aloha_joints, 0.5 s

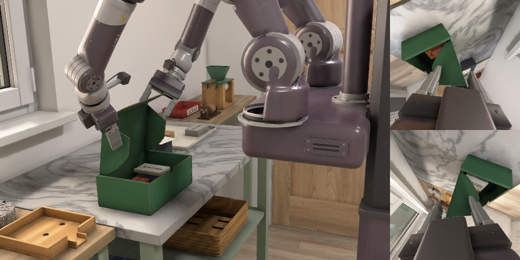R joints 6 33 22 98 74 39 -7, 510 -102 197, 26 59 -77, -83 -27 -49, 66. L joints 9 23 43 83 67 43 -3, 502 114 197, 24 -60 -76, 81 -31 50, 66. Torso joints 776. Base. Camera -186 1024 503, 43 -87 -26, -90 -44 -2
[0.151, 0.394, 0.744, 1.455, 1.165, 0.756, -0.049, 0.71, 0.113, 0.577, 0.386, 1.704, 1.292, 0.689, -0.115, 0.70, 0.776, 0.000, 0.000, 0.000]

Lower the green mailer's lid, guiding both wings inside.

[0.160, 0.330, 0.864, 1.519, 1.280, 0.722, -0.215, 0.70, 0.120, 0.514, 0.510, 1.778, 1.451, 0.668, -0.323, 0.70, 0.776, 0.000, 0.000, -0.001]
